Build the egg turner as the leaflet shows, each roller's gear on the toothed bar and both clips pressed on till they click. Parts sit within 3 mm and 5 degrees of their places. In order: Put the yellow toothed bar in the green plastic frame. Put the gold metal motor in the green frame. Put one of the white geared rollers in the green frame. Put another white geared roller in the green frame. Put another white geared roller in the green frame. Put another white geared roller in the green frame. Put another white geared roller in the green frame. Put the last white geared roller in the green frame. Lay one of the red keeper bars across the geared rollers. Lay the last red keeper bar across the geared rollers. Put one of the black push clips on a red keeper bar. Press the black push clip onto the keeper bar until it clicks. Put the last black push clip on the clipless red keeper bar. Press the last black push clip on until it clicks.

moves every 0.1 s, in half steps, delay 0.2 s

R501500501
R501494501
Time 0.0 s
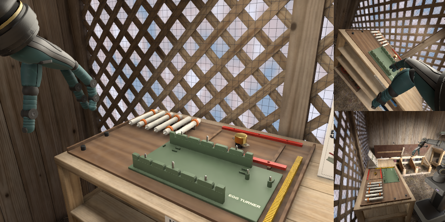C519 R461529335500600500551500586081t513490603i518589604m503590605e375497322

R501482501e500482500
R501462501e500464500
R501446501e500448500
R501436501e501444501
R501438501e501444501
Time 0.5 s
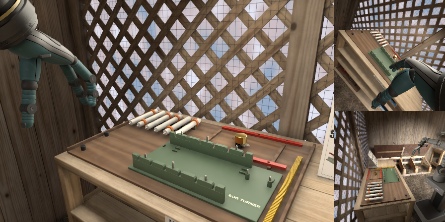C519 R461526335500600500551500586081t513490603i518589604m503590605e375495322

R501442501e501446501
R501456501e499448499
R501472501e497460497
hold
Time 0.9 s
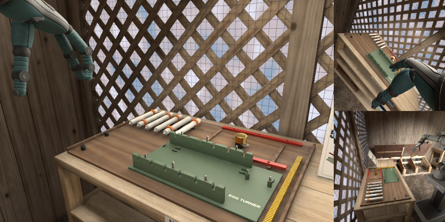C519 R461516335500600500551500586081t513490603i518589604m503590605e375485323

hold
hold
hold
B504497499
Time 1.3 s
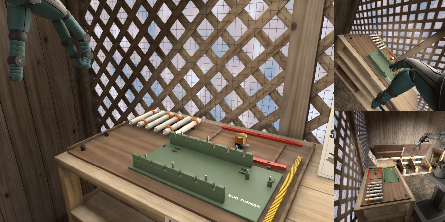C519 R461512335500600500551500586081t513490603i518589604m503590605e375480322

B512492496
B523484493
B533477490
B541471487
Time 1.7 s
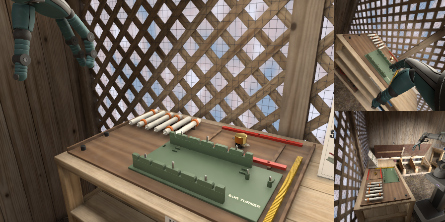C519 R464512336500600500552500585081t513490603i518589604m503590605e377480323

B547467485
B552464484
B555462483
B555461483
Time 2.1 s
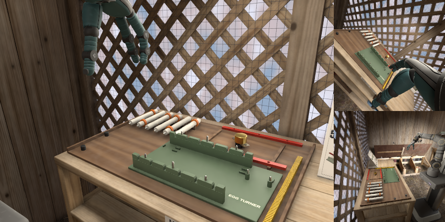C519 R485512341500600500555500583081t513490603i518589604m503590605e395480331

B553462483
B549465485
B543470487
B535476489
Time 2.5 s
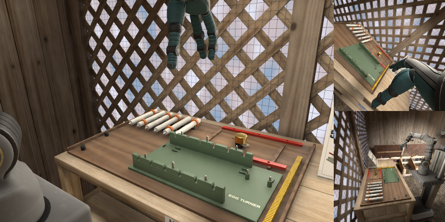C519 R512512346500600500559500581081t513490603i518589604m503590605e421480340

B526482491
B516489495
hold
hold
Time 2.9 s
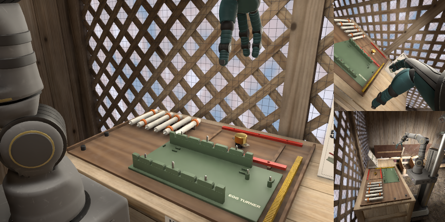C519 R528512349500600500561500579081t513490603i518589604m503590605e439480346

hold
hold
hold
R510518513500504500500t500504501i500497501m500496500
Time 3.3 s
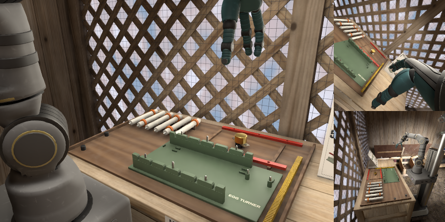C519 R528512348500600500562500579081t513490603i518589604m503590605e441480347

R519538524500508500500t500509501i500491501m500491500
R535568542500514500500t500511501i500489501m500488500
R548592557500520500500t500513500i500488500m500488500
R558612570500528500500t500511500i500490500m500488500
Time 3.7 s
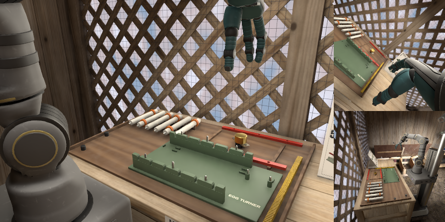C519 R530516351500600500564500577074t513496605i518582606m503583605e441480347

R562624577500536500500t500511500i500489500m500488500
R564628578500548500500t500513500i500489500m500488500
R564630578499558499500t500512500i500489500m500489500
R564628575499572499500t500505499i500497499m500498499
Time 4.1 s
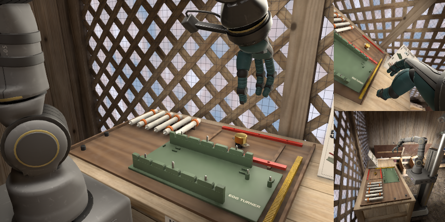C519 R539535362499600500576500565046t513510605i518568606m503568605e444480348

R560624574499582499500t502520495i500487497m500493498
R555612570500588497500t500502500i500497500m500497500
R549598564500590497500t501510498i500492499m500495500e560526591
R548588560501592496500t499493502i500503501m500501501e556540623
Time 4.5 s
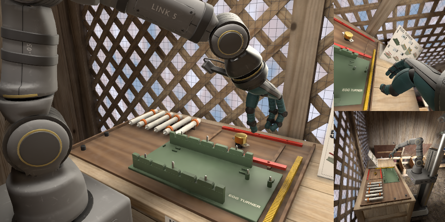C519 R549556374498600499596502529020t514526603i518557604m503559604e452481354

R548584557498594496500m500501500
R548582554498594496500
R545584551497590494500
R536586540498572496500t500499500
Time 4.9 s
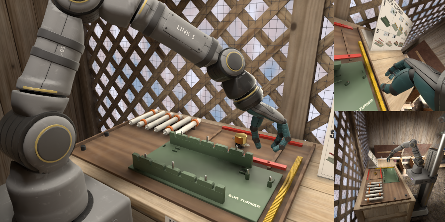C519 R557572384498600500597502476024t513522604i518558605m503559605e462487372

R523586528497548497500
R512568514499526499500
R504548504
R500526500
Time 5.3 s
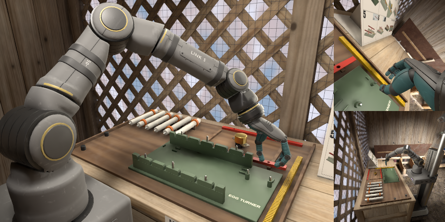C519 R563586390499600499580500441026t513520604i518558605m503559605e470502393

hold
hold
hold
hold
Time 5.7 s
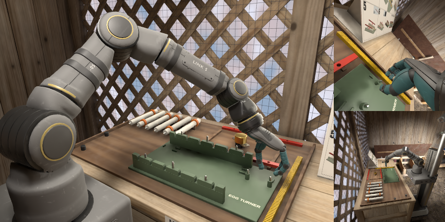C519 R563591391500600499579500438026t513520604i518558605m503559605e472507396

R503514500
R506532500503500500500
R504548501
R500552503
R489540509
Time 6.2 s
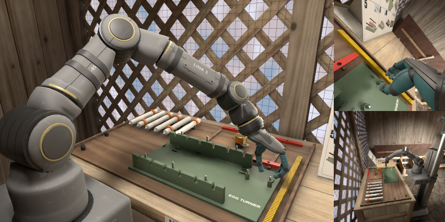C519 R563594391500600500579500438026t513520604i518558605m503559605e473508396

R479522516
R471508522
R468502525
R467502526m500498500
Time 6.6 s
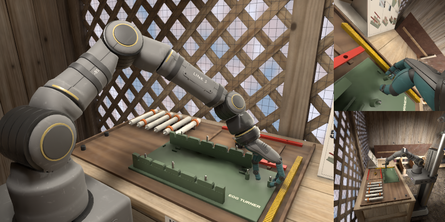C519 R561600392500600501579500438027t513520604i518561606m503560605e474511398

R467502526i499491499m500495500
R472502523i498486499
R479500519t501514496i498488498m501495498
R489490512t504530487i498476495m501490496
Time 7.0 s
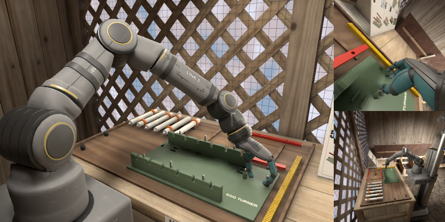C519 R557600395500600500579500438031t513522604i519571606m503561606e470510400

R499474501t506541475i498465489m501485493
R514454486t504527483i498472492m501490496
R528442468t498473509i498499501m500510504
R546454447t498468509m500515506
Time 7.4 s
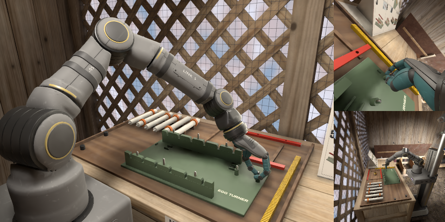C519 R555599397500600501579501438000t515545596i520558604m503549601e468510400

R558476434t497465507i498501501m500518506
R555500437t499487502i500502500m500505501
R543512450t500501500m500498499
R525516471t500507499
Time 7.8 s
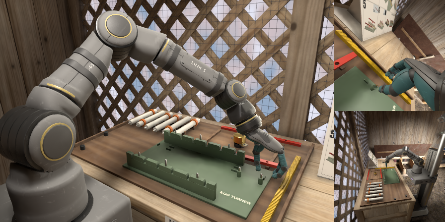C519 R563592389500600501579501438034t512514605i517558606m503562606e472506395

R511516486
R504512496
hold
Rt500501500
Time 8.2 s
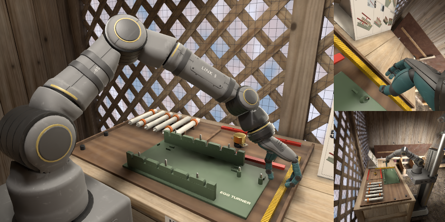C519 R567595383500600501579501438027t512519604i518559605m503559605e477508393

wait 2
R512506514499504499500t500501500i500499500m500499500
R522516526499506499500t501512498i500493499m500496499
R525526529499506499500t500502500i500498500m500498500
R519530521500506500500t501511497i500493498m500496499
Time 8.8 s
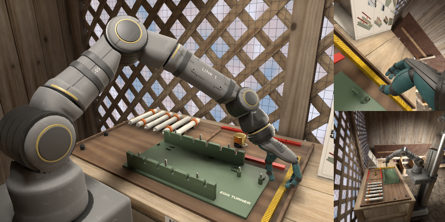C519 R568595384500600501578500438026t512520604i518558605m503559605e477509394

R509526511t503524490i499484494m500491497
R503520506t500503500i500498500m500499500
R496512507500502500500t499489503i501507502
R490504510500504500500i501509503
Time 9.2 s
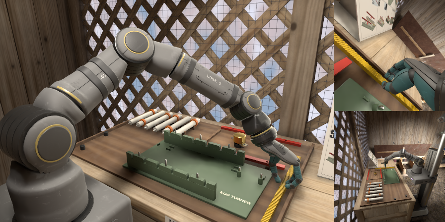C519 R571600388500600500576500435004t514534601i517549603m503553604e480516396

R486504512500506500500i501508502m500504502
R485506513i500506502
R486506512499504501500i500505501m500502501
R490508510500504503500
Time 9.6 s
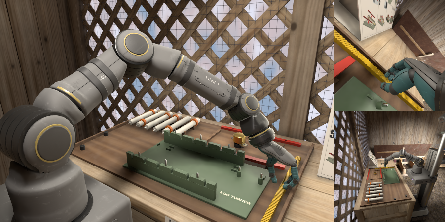C519 R570601389501600500575499434017t513524604i518554605m503555605e480516397

R494508506
R496508504499502501500i500497500
R499504504494500497500i500496500m500499500
R502500504487500493500i500495500
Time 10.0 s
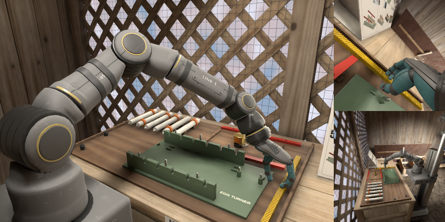C519 R568600391501600500573499432023t513523604i518561606m503557606e478517398

R504496504481500490500i500494499
R507492504480500489500i500495499m500499500
R507490504481500490500i500498500
R506492503486500492500
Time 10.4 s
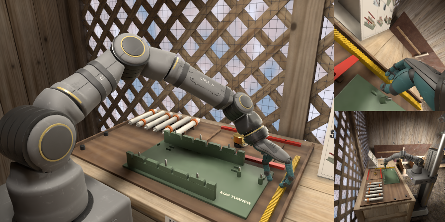C519 R569600391504600494573493432021t513523604i518557606m503556605e477519401

Ri500501500
hold
hold
hold
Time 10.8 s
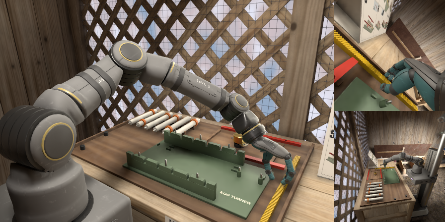C519 R570599391509598485572483433020t513523604i518555606m503556605e475523404

R510500490494500503500t500502500i500498500m500499500
R519502483489500506500t501510497i500493498m500496498
R519510483t500502500i500498500m500498500
R513518490t501510497i500494498m500496498
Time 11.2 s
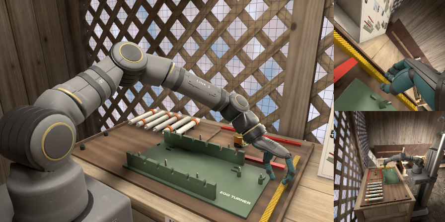C519 R570599391509598483572482433018t513524604i518554605m503555605e475523404

R504518496t499496502i500503501m500501501
R500516497
R500512497499500501500t500492502
R500512497499500501500t500491502
